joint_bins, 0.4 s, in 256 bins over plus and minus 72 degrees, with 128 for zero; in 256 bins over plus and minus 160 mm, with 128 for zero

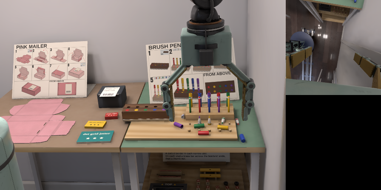R joints 78 34 119 0 28 -78, 162 -643 1064, 0 0 -100, 0 -100 0, 176. Torso joints 252. Base. Camera -761 -641 1519, 91 16 -38, 14 -99 -9

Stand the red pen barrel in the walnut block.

112 131 124 128 128 144 255 128 128 128 128
